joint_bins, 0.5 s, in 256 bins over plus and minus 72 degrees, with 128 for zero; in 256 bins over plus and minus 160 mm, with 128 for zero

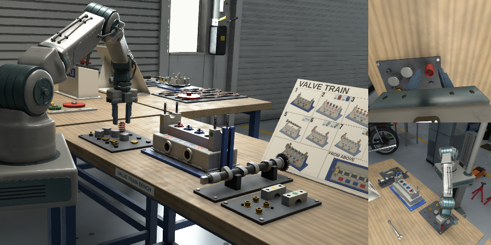R joints -48 60 19 62 -19 61 -42, 417 559 872, 0 0 -100, 94 33 0, 44. Torso joints 528. Base. Camera 50 -1123 1244, 34 92 -21, 94 -34 4

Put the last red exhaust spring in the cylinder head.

128 127 128 128 128 129 128 0 128 128 128 128
